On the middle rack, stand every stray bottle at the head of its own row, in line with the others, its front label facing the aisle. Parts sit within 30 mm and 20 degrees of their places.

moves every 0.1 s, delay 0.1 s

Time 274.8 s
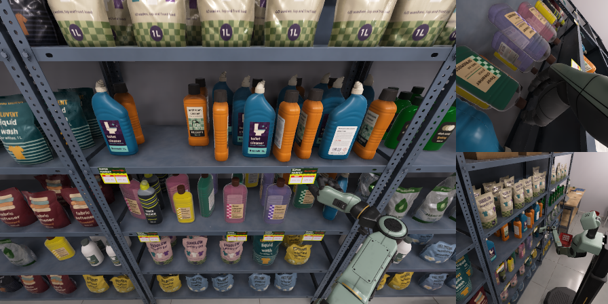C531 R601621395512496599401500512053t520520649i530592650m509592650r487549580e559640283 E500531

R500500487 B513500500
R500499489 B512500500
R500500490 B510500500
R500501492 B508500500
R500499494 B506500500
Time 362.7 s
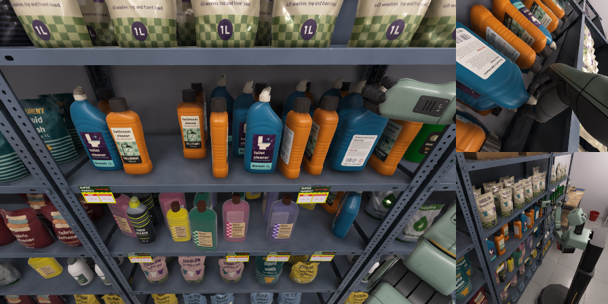C531 R602526370521496598402500521022t520536648i532576650m508576649r487552568e587600288 E500531

R499497504
R499497500i496483494m500489495
hold
hold
hold
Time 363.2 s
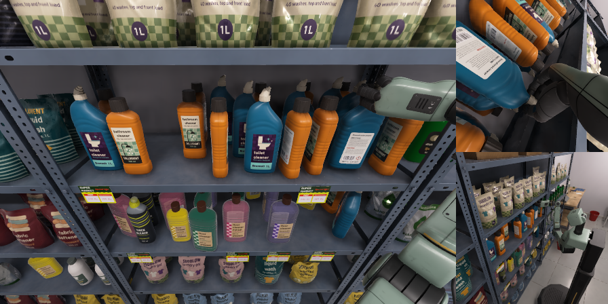C531 R602526372521496598402500521022t520535648i530577650m509576649r487552568e586599289 E500531

hold
hold
R498497498
R498496498
R498497498
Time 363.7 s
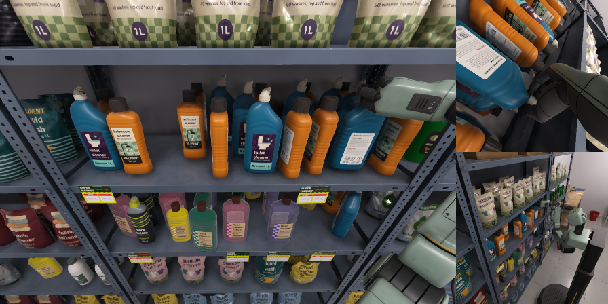C531 R602526372521496598402500521022t520535648i530576650m509576649r487552568e586599289 E500531

hold
hold
hold
R500497500
R500497502
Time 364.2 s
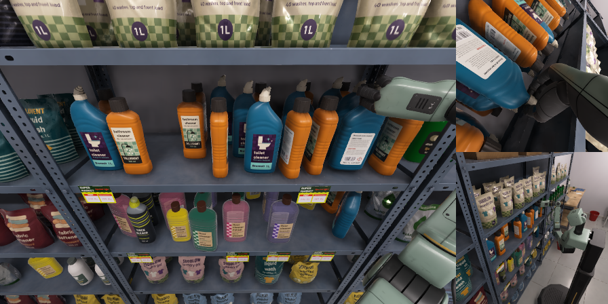C531 R601526372521496598402500521022t520535648i530576650m509576649r487552568e586599289 E500531

R500497504
R500497505
R500497505500499500500
R500497505
R500498505
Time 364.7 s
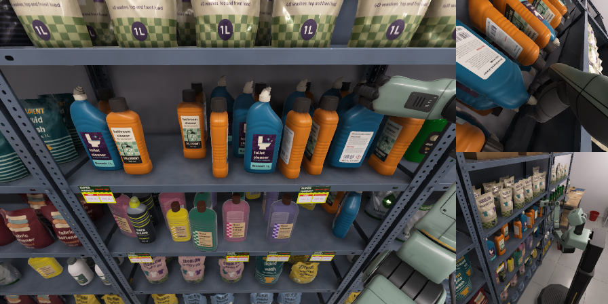C531 R602526375521497598402500521022t520535648i530576650m509576649r487552568e586598290 E500531

R500499505
R499500504
R498501502
R499503500
R499503499
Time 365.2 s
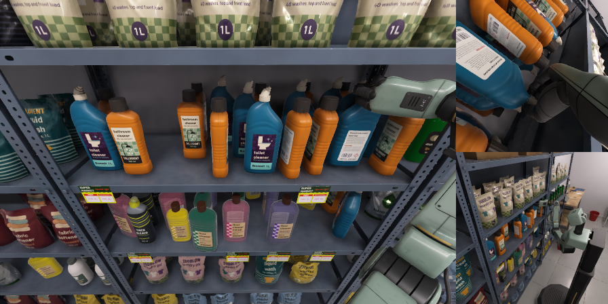C531 R602527378520497598402500520022t520535648i530576650m509576649r487552568e585598292 E500531

R499503499
R498503499t499519494i499487496m499492497
R496501500t500507498i500496499m500497499
R494501501500499500500t501500500i500501500m500501500
R495501501t501500500
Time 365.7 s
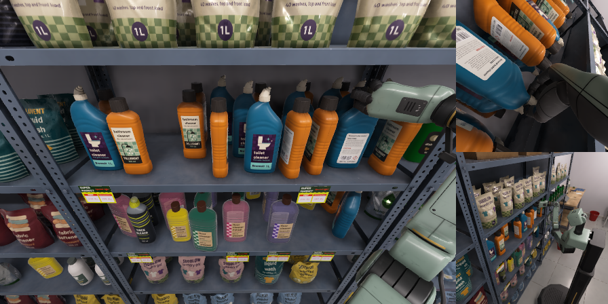C531 R602529378520496598402500520023t520534648i531576650m509576649r487552568e584600292 E500531

Rt501500500i499502500m500501500
Rm500501500
Rt501499499i500504500m500503500
Rt501496499i500507500m500507500r500498503
Rt501492500i501510500m500510501r500497507
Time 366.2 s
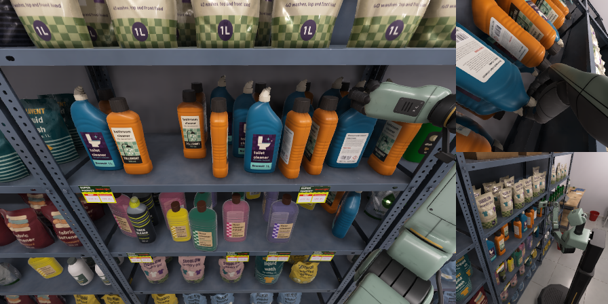C531 R601529378520496598402500520030t519530648i530579650m509578649r487552568e584600293 E500531

Rt501491500i501509500m500510501r500497508
Rt500493500r500499507
Rt500498500i500503500r500499505
Rt499502501
Rr500500502
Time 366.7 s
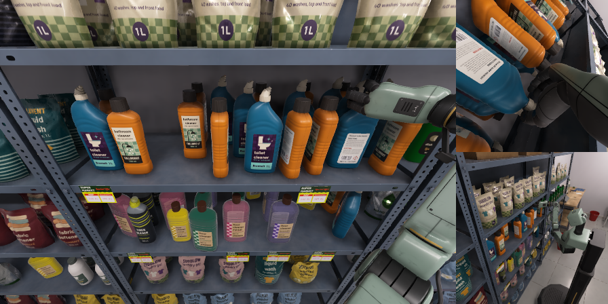C531 R601529378519496598402500519052t520519648i531590650m509590650r487549578e584600293 E500531

Rm499501500
Rt500501500
hold
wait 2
R501500501
hold
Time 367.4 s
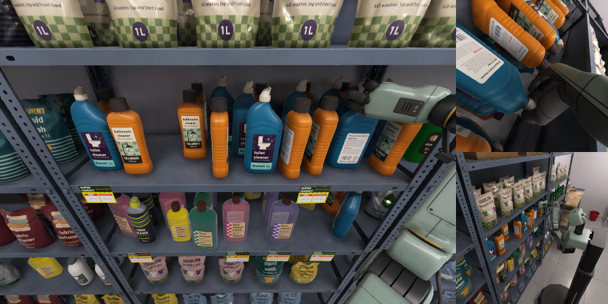C531 R601529378519496598402500520050t519522649i530591650m508591650r487549579e584600292 E500531

R501500501
hold
hold
R499500497
R499500494
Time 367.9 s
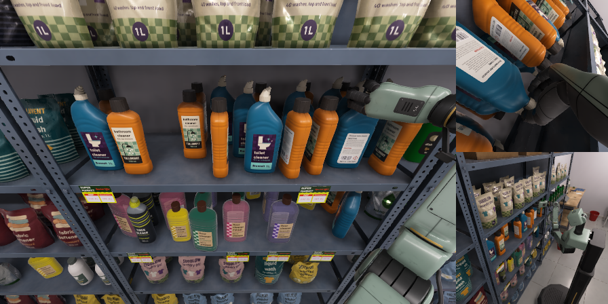C531 R601529379519496598402500519050t519522649i530591650m508591650r487549579e584600293 E500531

R499500488
R498500481
R498500474
R498500470
R498500473
